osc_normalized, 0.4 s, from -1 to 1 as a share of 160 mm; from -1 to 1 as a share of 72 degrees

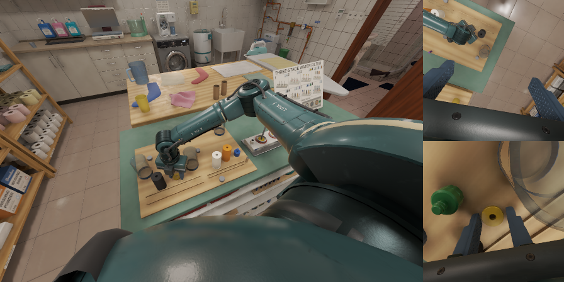R 443 -104 21, 1 1 -100, -67 -74 -1, 37. L 416 28 569, 0 0 -100, 0 100 0, 110. Base. Head -34 46. Camera 96 -46 561, 57 -39 -72, -57 -82 0

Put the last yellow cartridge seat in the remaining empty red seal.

[0.000, 0.000, 0.028, 0.000, 0.000, 0.000, 0.52, 0.000, 0.000, 0.000, 0.000, 0.000, 0.000, -1.00, 0.000, 0.000, 0.000, 0.000, 0.000]
